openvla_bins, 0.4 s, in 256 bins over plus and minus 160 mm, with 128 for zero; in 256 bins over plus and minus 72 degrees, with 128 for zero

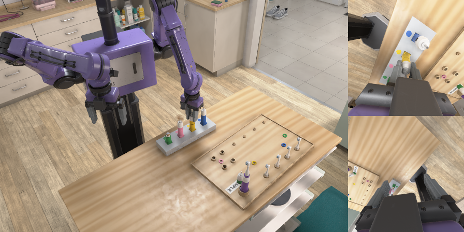R -222 12 981, 5 75 66, -99 -5 13, 94. L 85 7 1352, 5 75 65, 81 35 -47, 25. Base. Camera 1004, -5 -76 -65

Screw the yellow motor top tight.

128 128 128 128 128 128 255 128 128 128 132 187 178 0 128 128 128
